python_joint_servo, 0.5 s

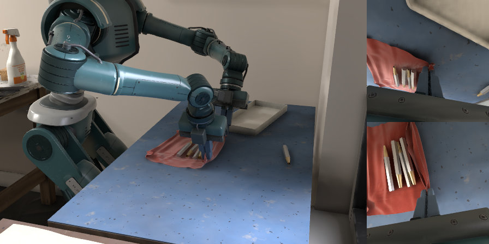R joints 65 75 -81 108 -81 61 -52, 413 -294 37, 9 41 -91, 98 -21 0, 2. L joints 73 9 -86 79 88 -66 -35, 447 -105 36, -9 -43 -90, 98 -19 -1, 2. Torso joints 318. Base. Camera 502 -1341 475, -13 94 -32, 99 15 1
right.servo_j([1.141, 1.313, -1.421, 1.882, -1.410, 1.060, -0.907])
right.gripper.move(0.002)
left.servo_j([1.266, 0.160, -1.508, 1.382, 1.534, -1.149, -0.602])
left.gripper.move(0.002)
torso.move(0.318)
base.move(0.000, 0.000, 0.000)

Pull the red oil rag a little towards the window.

right.servo_j([1.120, 1.273, -1.428, 1.819, -1.414, 1.041, -0.939])
right.gripper.move(0.000)
left.servo_j([1.243, 0.139, -1.512, 1.322, 1.529, -1.135, -0.646])
left.gripper.move(0.000)
